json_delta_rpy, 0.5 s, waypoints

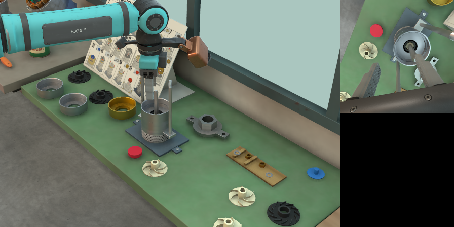R 798 -194 996, 0 0 -100, 67 75 0, 63. Camera 85 -1229 1779, 50 66 -57, 80 -60 0

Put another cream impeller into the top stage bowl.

{"arm": {"position": {"x": -98.6, "y": -115.4, "z": -25.8}, "rotation": {"roll": 0.2, "pitch": 0.1, "yaw": -1.3}, "grip": 0.31}}
